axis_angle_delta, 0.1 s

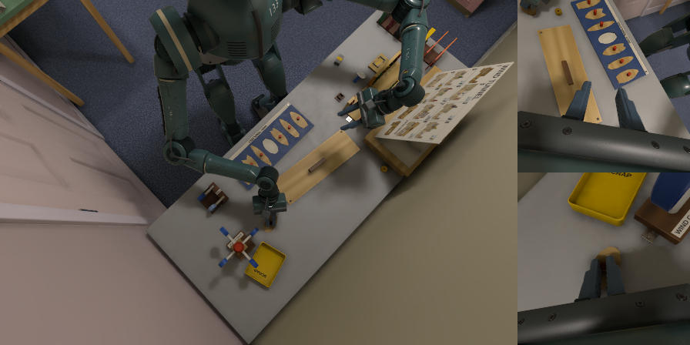R 613 -221 759, 59 -26 -76, -40 -92 1, 10. L 451 138 932, -24 -59 -77, -93 37 0, 38. Base. Camera 614 -261 1827, -17 9 -98, 50 87 -1

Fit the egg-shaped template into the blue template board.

right position: -0.2 0.1 1.2; rotation: -0.35 -0.61 0.71 0.7; gripper: 0.0
base: 0.0 0.0 0.0
